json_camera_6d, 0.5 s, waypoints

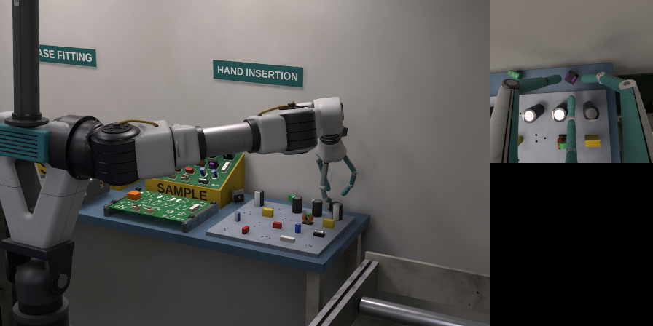R 258 88 2173, 12 76 63, 48 51 -71, 41, tips 0 -27 199, 24 13 199, -23 13 200. Base. Camera 1604, 0 -95 -30
{"arm": {"position": [0.258, 0.088, 2.173], "rotation": [0.868, -0.389, 0.308, 0.482, 0.514, -0.710], "gripper": 0.041, "thumb": [0.000, -0.027, 0.199], "index": [0.024, 0.013, 0.199], "middle": [-0.023, 0.013, 0.200]}, "base": [0.000, 0.000, 0.000]}

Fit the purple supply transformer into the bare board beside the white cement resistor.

{"arm": {"position": [0.264, 0.120, 2.201], "rotation": [0.878, -0.385, 0.284, 0.462, 0.531, -0.710], "gripper": 0.041, "thumb": [0.000, -0.027, 0.199], "index": [0.024, 0.013, 0.199], "middle": [-0.023, 0.013, 0.200]}, "base": [0.000, 0.000, 0.000]}
